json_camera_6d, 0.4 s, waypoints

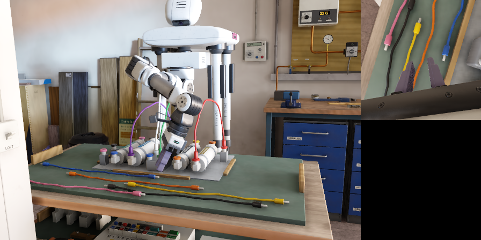R -67 148 1084, -43 89 16, -17 -26 95, 26. Base. Camera 429, -2 -98 -18
{"arm": {"position": [-0.067, 0.148, 1.084], "rotation": [-0.887, -0.382, -0.260, -0.168, -0.258, 0.951], "gripper": 0.026}, "base": [0.000, 0.000, 0.000]}

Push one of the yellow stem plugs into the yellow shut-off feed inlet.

{"arm": {"position": [-0.098, 0.160, 1.073], "rotation": [-0.699, -0.714, -0.047, 0.139, -0.199, 0.970], "gripper": 0.026}, "base": [0.000, 0.000, 0.000]}
